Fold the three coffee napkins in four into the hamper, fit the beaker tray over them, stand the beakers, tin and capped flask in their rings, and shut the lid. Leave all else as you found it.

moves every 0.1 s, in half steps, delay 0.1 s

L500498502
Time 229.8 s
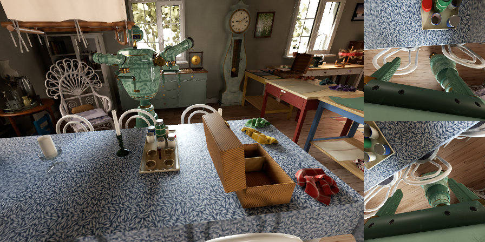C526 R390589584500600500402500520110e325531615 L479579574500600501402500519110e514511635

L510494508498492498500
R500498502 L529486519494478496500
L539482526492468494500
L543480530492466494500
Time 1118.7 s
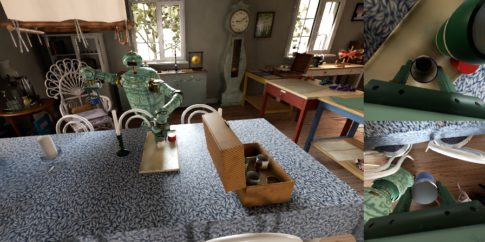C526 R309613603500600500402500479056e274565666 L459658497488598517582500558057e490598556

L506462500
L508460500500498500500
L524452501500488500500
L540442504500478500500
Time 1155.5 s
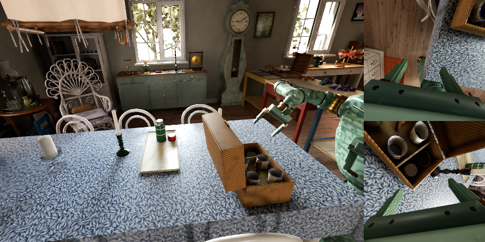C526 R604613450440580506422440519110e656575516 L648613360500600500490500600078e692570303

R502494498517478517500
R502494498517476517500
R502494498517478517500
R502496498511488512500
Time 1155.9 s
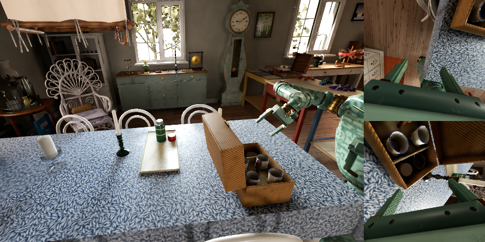C526 R604612449431572505428431499110e656577517 L648613360500600500490500600078e692570303

hold
hold
hold
R500496498506490508500
R502494496515480515500
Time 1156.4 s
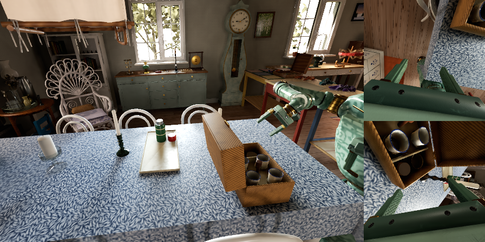C526 R604612449428570505430428495110e656577517 L648613360500600500490500600078e692570303

R502494496519476517500
R502494496519476517500
R502492496517478519500e505508512
R504494496517478519500e507504516
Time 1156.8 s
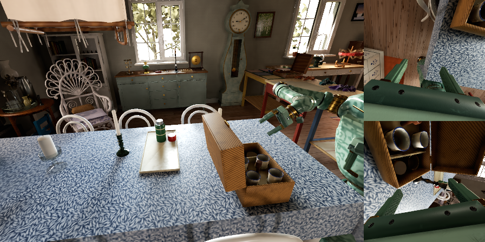C526 R604611448420560501441423475110e657580520 L648613360500600500490500600078e692570303

R506494494519476517500
R506496492521476515500
R506498490521476515500
R506498492521474517500
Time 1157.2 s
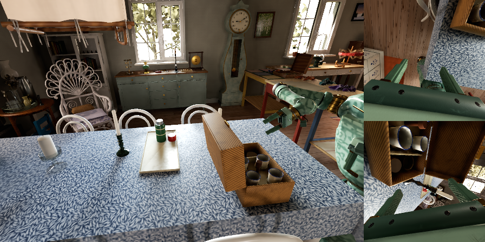C526 R605610447414550494458421455110e658581522 L648613360500600500490500600078e692570303

R508496492521474517500
R508496490521476515500
R508498490521476515500
R506498490521474515500
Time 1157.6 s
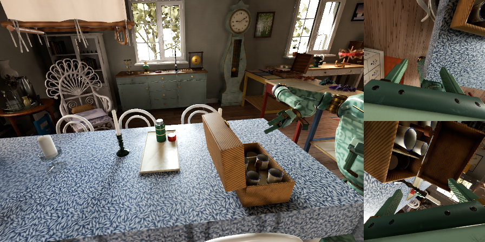C526 R606609445410541485477426436110e659584525 L648613360500600500490500600078e692570303

R508496490521474517500
R508496492521478515500
R506498494512486509500
hold
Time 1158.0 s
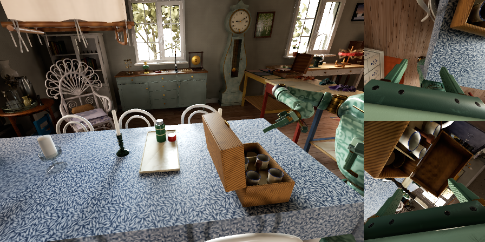C526 R607609443410534475498436423110e661585528 L648613360500600500490500600078e692570303

hold
hold
R504498496508490506500
R508498492519480513500
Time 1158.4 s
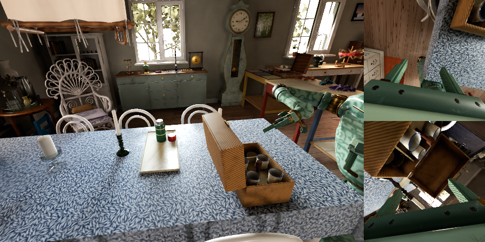C526 R608609442410533471503440420110e662585530 L648613359500600500490500600078e692570303

R510498490521474517500
R509498488521474515500
R509500486523474515500
R511500483523474515500
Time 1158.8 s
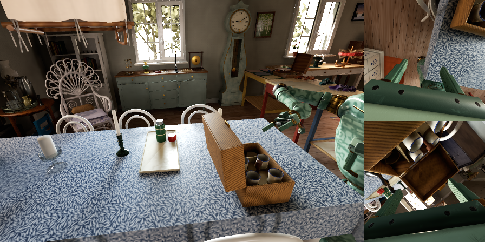C526 R609609440413529461523453415110e664586532 L648613360500600500490500600078e692570303

R511498485521474515500
R511500485521474515500
R509500486521474517500
R509500486521474515500
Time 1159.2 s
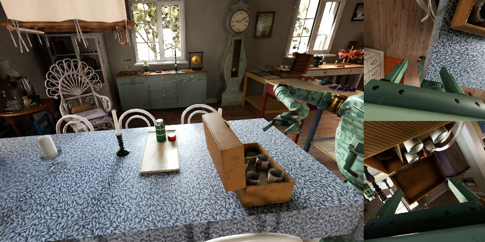C526 R611609436419526448546474415110e667585535 L648613360500600500490500600078e692570303

R511500487521474515500
R511500487521474515500
R511500485521474515500
R511500487521476515500e508476504
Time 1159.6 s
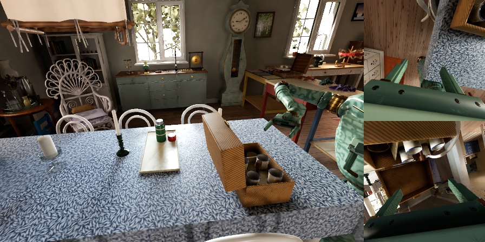C526 R613609433427527437564493423110e669582537 L648613360500600500490500600078e692570303

R508500494512486509500
hold
hold
R500498500500500500500
hold
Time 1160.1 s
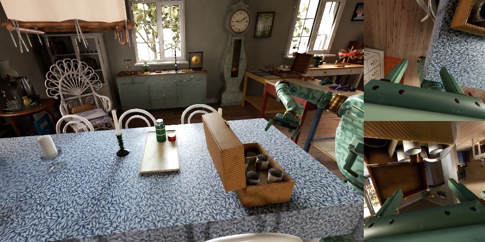C526 R614610432430527434569500427110e669580537 L648613360500600500490500600078e692570303

hold
B500498500
B499493500
B498488500
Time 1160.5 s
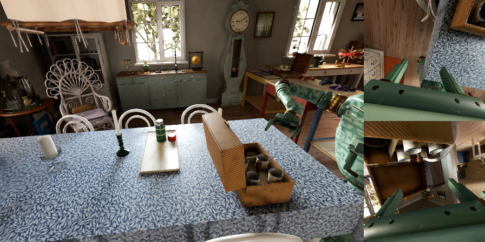C526 R614609432430527434569500427110e669580538 L648613360500600501490500600078e692570304

B497484501
B496480501
B495475501
B495470501
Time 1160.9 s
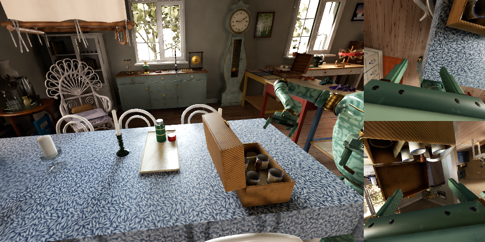C526 R615609440430527434569500427110e670580547 L649613367500600501490499600078e693570313

B494466501
B493462501
B492459501
B492455501
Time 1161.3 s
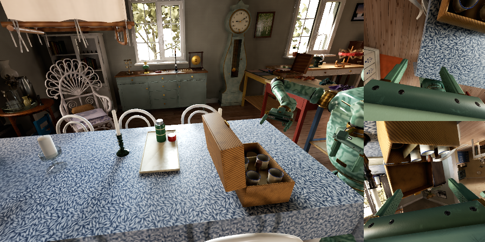C526 R616610452430527434569500428110e671580558 L650613380500600500490500599078e694570324

B491451501
B490448502
B490446502
B490444502
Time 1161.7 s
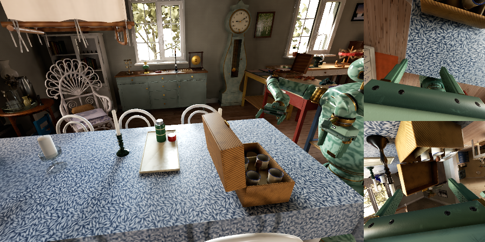C526 R618610473431527433569500428110e672580579 L652613401500600500489500599078e697570345

B490441502
B489439501
B488438501
B488437502
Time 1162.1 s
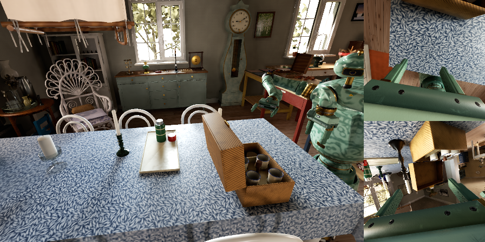C526 R620610501431527433570500428110e674580610 L654613429500600500489500599078e700570377

B489436502
B489436502
B488436502
B488437502
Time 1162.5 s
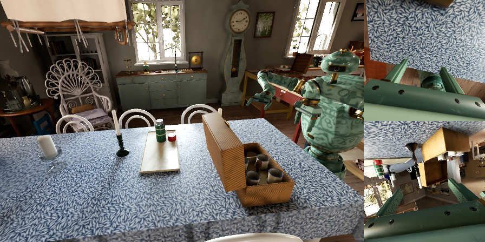C526 R621610525431527433570500429110e675580631 L656613453500600500488500599078e702570398

B489438502
B489438502
B489439502
B489442502
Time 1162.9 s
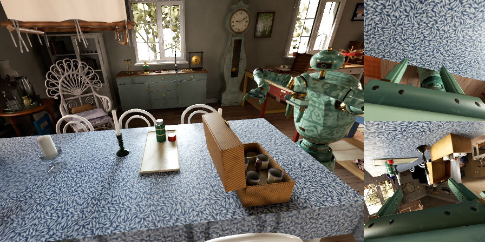C526 R623610551432527432571500429110e676580658 L659613480500600500488500599078e704570425

B490444501
B491446501
B491449502
B491452502
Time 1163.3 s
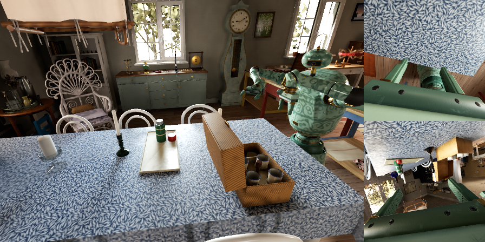C526 R625610578432527432571500429110e677580687 L661613507500600500487500599078e707570454

B492456501
B492460501
B493463501
B494467501
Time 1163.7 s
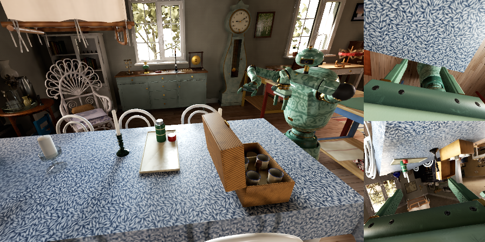C526 R626609594432527432571500430110e677580701 L662613523500600500487500599078e708570468

B495471501
B496476501
B496480501
B497485500
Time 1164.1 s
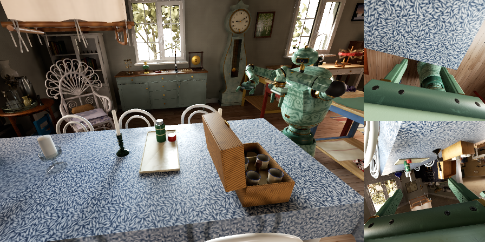C526 R626609607433527431571500430110e678580714 L663613536500600500487500599078e709570481

B498490500
B499495500
B500497502
B501494506
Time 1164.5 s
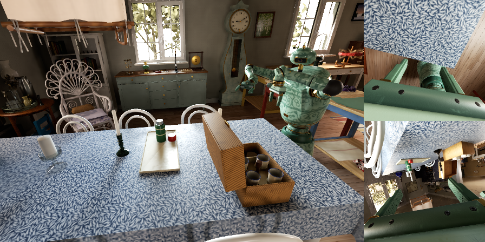C526 R627609612433527431571500430110e678580719 L663613541500600500487500599078e710570486

B501488513
B501481521
B502475529
B503469536
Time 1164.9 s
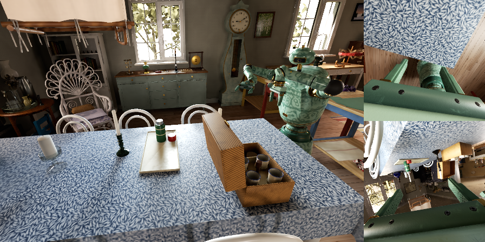C526 R626609611435527429574500433110e673580720 L665613541500600500483500599078e713570489

B504463542
B504458548
B505452554
B506447560
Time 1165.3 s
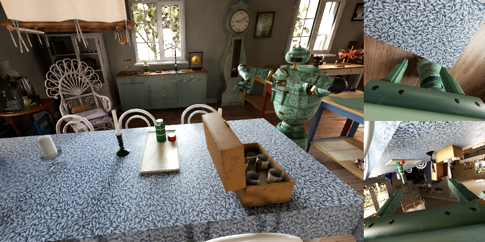C526 R623609607446527420583500444110e651580722 L671613544500600500469500595078e729570501

B507443565
B507440569
B508436572
B508433575
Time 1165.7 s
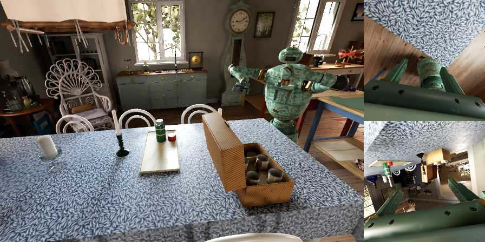C526 R620609603460527412591500459110e631580721 L678613549500600500453500588078e741570513

B509432578
B509431579
B509429580
B509429581
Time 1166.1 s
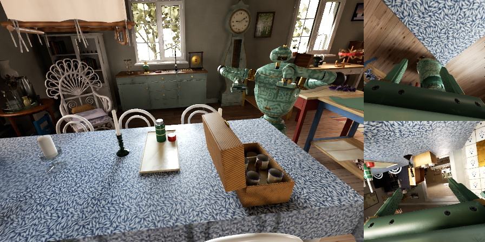C526 R617609596482527406598500481110e601580714 L687613557500600500434500575078e755570537

B510429580
B509430579
B509432578
B508434575
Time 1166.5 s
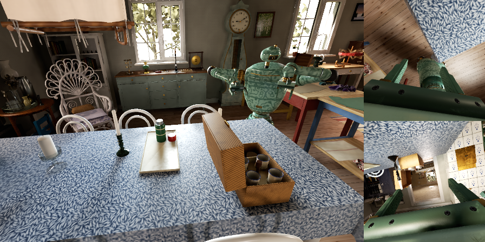C526 R616610588508527404600500508110e566580694 L693613568500600500416500555078e765570571

B508437571
B507441567
B507444563
B506448559
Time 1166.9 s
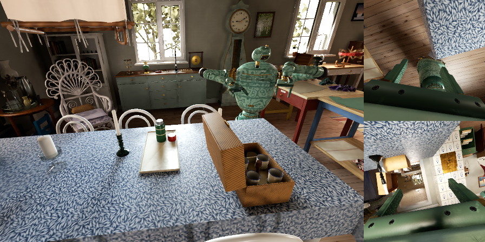C526 R616609582525527407596500526110e550580680 L696613577500600500408500538078e767570590

B505453553
B504459547
B503464541
B503470534
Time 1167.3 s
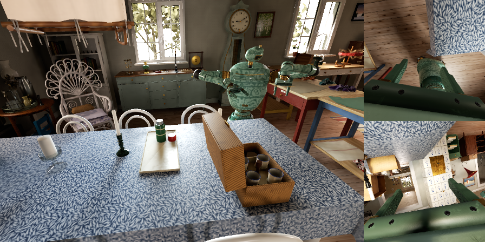C526 R618609577540527412591500542110e536580663 L697613585500600500403500523078e765570609

B502476527
B501483519
B501489512
hold
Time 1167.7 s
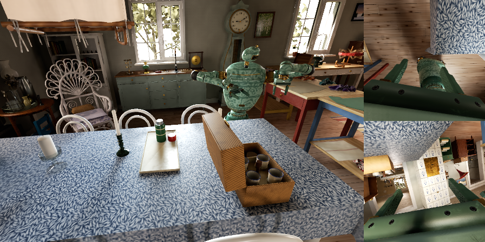C526 R619610574547527416587500549110e530580653 L697613589500600500401500515078e762570619

B500496502
B500492501
B501487502
B501481503
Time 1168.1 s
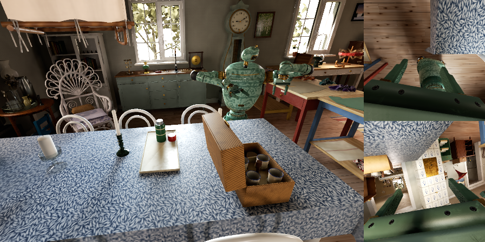C526 R618609574548527417587500550110e528580652 L696613590499600500401499513078e761570620

B501475504
B501469505
B502464506
B502459507
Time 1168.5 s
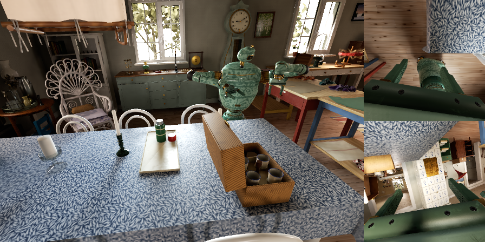C526 R609609574549527417586500551110e518580651 L687613591499600500401499512078e751570622

B502454508
B503449509
B503445510
B503441510
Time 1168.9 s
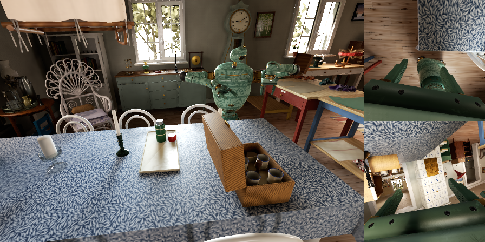C526 R593609575551527418585500553110e500580650 L670613594500600500401499510078e734570626

B503438510
B503435511
B504433512
B504431512
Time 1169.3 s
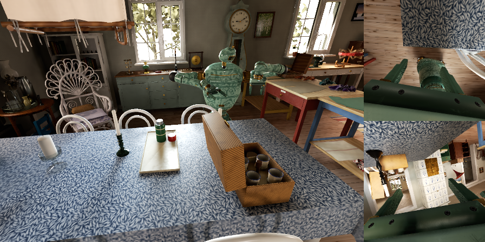C526 R571609575554527420583500556110e476580647 L648613596500600500400500507078e711570631

B504429512
B504428512
B504428512
B504428513
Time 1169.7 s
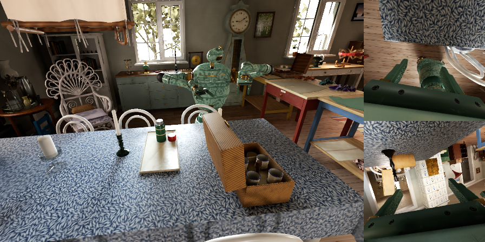C526 R542609574557527422581500559110e441580642 L618613599500600500400500503078e676570636

B504428513
B504428512
B503430511
B503432511
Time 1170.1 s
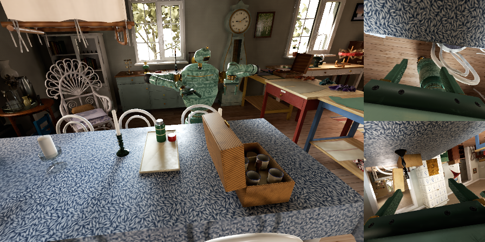C526 R520609573559527424579500562110e420580637 L595613600500600500400500500078e655570639

B504435511
B504438511
B503440511
B503444510
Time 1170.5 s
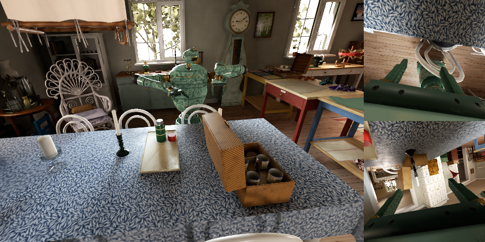C526 R496610570562527426577500564110e395580632 L570613600500600500400500496078e629570641

B502448509
B502453508
B502457507
B502462506
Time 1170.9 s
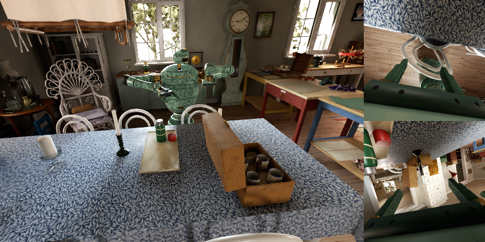C526 R478609568564527428575500566110e375580627 L551613600500600500400500493078e609570642

B502467506
B501473505
B501479504
B501485502
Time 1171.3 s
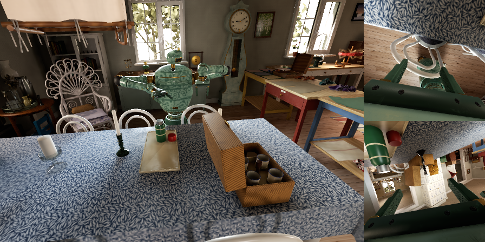C526 R465610566565527429573500568110e360580623 L538613599500600500400500492078e594570643

B500490501
hold
hold
hold
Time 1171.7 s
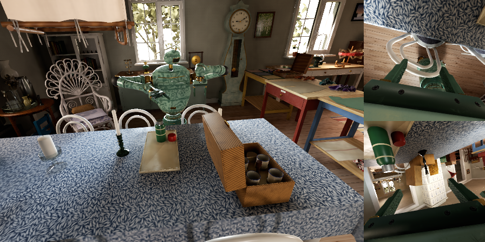C526 R462610566566527430573500568110e357580622 L534613599500600500400500491078e591570643

hold
hold
hold
hold
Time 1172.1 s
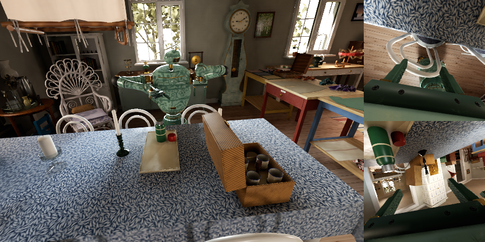C526 R462609566565527429573500568110e357580622 L535613599500600500400500491078e591570643

B501499500
B503495499
B506489497
B510484496
